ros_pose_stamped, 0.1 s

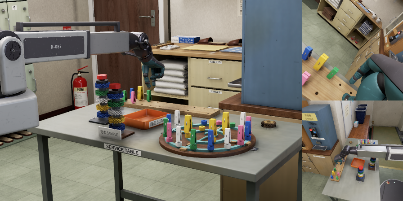R 812 223 109, 0 0 -100, 96 29 0, 9, tips 15 28 122, 16 67 122, 7 37 87, -8 32 78, -18 32 70. Base. Camera -477 -1365 542, 61 75 -24, 77 -63 -3
pose: {position: {x: 0.8122, y: 0.2232, z: 0.1091}, orientation: {x: -0.595, y: -0.803, z: 0.001, w: 0.001}}
gripper: {position: 0.0085}
thumb: {thumb_x: 0.0153, thumb_y: 0.0281, thumb_z: 0.1220}
index: {index_x: 0.0157, index_y: 0.0667, index_z: 0.1224}
middle: {middle_x: 0.0065, middle_y: 0.0366, middle_z: 0.0866}
ring: {ring_x: -0.0085, ring_y: 0.0316, ring_z: 0.0785}
little: {little_x: -0.0180, little_y: 0.0320, little_z: 0.0700}
base: {forward: 0.0000, left: 0.0000, turn_left: 0.000}

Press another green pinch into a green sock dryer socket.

pose: {position: {x: 0.8291, y: 0.2610, z: 0.1068}, orientation: {x: -0.595, y: -0.804, z: -0.002, w: 0.001}}
gripper: {position: 0.0084}
thumb: {thumb_x: 0.0155, thumb_y: 0.0282, thumb_z: 0.1220}
index: {index_x: 0.0156, index_y: 0.0661, index_z: 0.1224}
middle: {middle_x: 0.0065, middle_y: 0.0362, middle_z: 0.0861}
ring: {ring_x: -0.0085, ring_y: 0.0315, ring_z: 0.0781}
little: {little_x: -0.0177, little_y: 0.0320, little_z: 0.0708}
